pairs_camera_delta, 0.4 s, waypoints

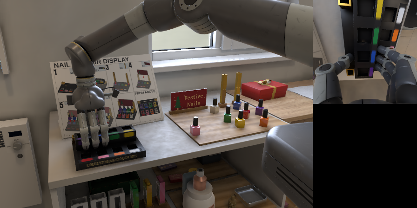R -210 110 885, 6 96 27, 35 24 -91, 65, tips 0 -45 175, 30 43 178, 0 43 178, -30 43 177. Camera 1260, -1 -94 -34

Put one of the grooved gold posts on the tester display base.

position x=+1 y=-21 z=-7 grip=+1 thumb thumb_x=+0 thumb_y=+0 thumb_z=+0 index index_x=+0 index_y=+1 index_z=+0 middle middle_x=+0 middle_y=+1 middle_z=+0 ring ring_x=+0 ring_y=+1 ring_z=+0
